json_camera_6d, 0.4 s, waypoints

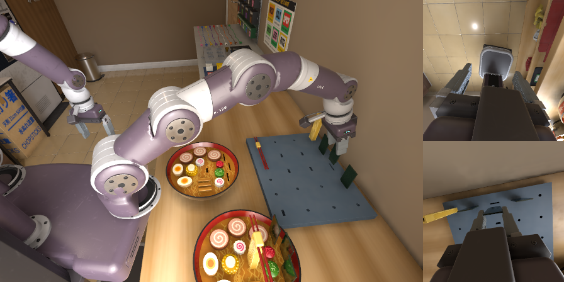R 404 14 665, 38 66 65, 9 67 -74, 39. L -425 -24 782, 3 75 67, 99 5 -10, 94. Base. Camera 594, -3 -74 -67
{"right": {"position": [0.404, 0.014, 0.665], "rotation": [0.921, -0.341, -0.189, 0.095, 0.666, -0.740], "gripper": 0.039}, "left": {"position": [-0.425, -0.024, 0.782], "rotation": [0.104, -0.665, 0.740, 0.994, 0.047, -0.098], "gripper": 0.094}, "base": [0.000, 0.000, 0.000]}

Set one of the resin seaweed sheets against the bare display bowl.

{"right": {"position": [0.320, -0.014, 0.631], "rotation": [0.922, -0.344, -0.176, 0.106, 0.663, -0.742], "gripper": 0.029}, "left": {"position": [-0.425, -0.024, 0.781], "rotation": [0.104, -0.666, 0.739, 0.994, 0.045, -0.099], "gripper": 0.094}, "base": [0.000, 0.000, 0.000]}
